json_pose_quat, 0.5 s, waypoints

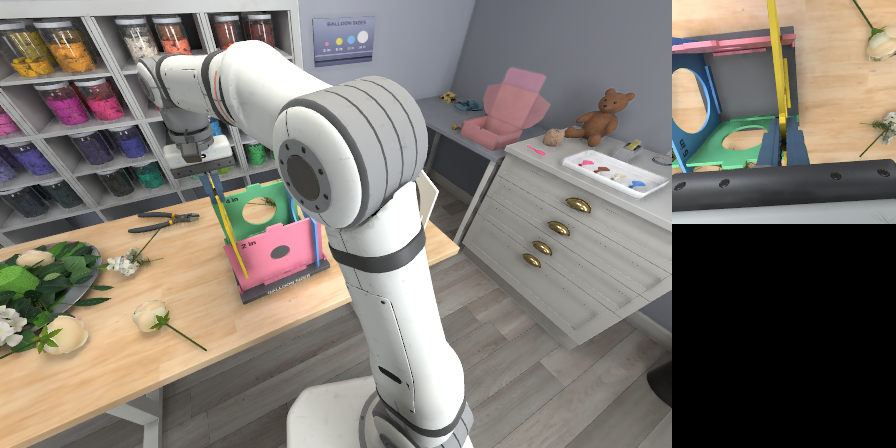R 482 323 247, -1 0 -100, -32 95 0, 5. Camera 5 137 580, 72 -12 -69, -16 -99 0
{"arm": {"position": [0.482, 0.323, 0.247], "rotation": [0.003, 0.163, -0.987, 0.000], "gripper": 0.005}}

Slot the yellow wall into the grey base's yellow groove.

{"arm": {"position": [0.481, 0.323, 0.219], "gripper": 0.000}}
